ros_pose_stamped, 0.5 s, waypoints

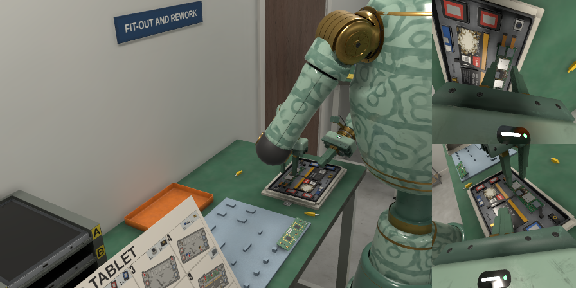R 328 101 57, -27 82 -50, 95 31 0, 0. L 335 222 49, 0 1 -100, 76 65 1, 31. Base. Camera -778 769 717, 88 -23 -41, -28 -96 -5
right_pose: {position: {x: 0.3278, y: 0.1012, z: 0.0565}, orientation: {x: -0.508, y: -0.702, z: -0.293, w: 0.403}}
right_gripper: {position: 0.0000}
left_pose: {position: {x: 0.3348, y: 0.2222, z: 0.0493}, orientation: {x: 0.421, y: 0.907, z: 0.004, w: 0.000}}
left_gripper: {position: 0.0307}
base: {forward: 0.0000, left: 0.0000, turn_left: 0.000}

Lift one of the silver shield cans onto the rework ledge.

right_pose: {position: {x: 0.3287, y: 0.1030, z: 0.0433}, orientation: {x: -0.509, y: -0.702, z: -0.294, w: 0.403}}
left_pose: {position: {x: 0.3357, y: 0.2212, z: 0.0303}, orientation: {x: 0.417, y: 0.909, z: 0.007, w: 0.002}}
left_gripper: {position: 0.0277}
base: {forward: 0.0002, left: 0.0000, turn_left: 0.000}
